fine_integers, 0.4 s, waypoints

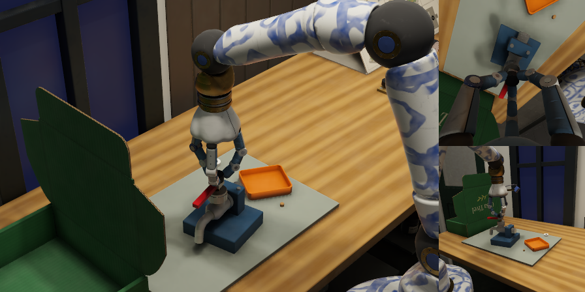R 503 -17 159, -1 -1 -100, -99 12 1, 19, tips 0 -17 146, 16 9 146, -15 9 146. Base. Camera -108 898 957, 46 -69 -56, -84 -55 -1
50347,-1654,15915,20735,-23460,21,1902,0,-1718,14576,1574,873,14560,-1475,914,14566,0,0,0

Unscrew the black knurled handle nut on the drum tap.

50374,-1742,15873,23313,-20924,-28,502,0,-118,13775,-444,-218,13357,509,-292,13264,-4,-5,0
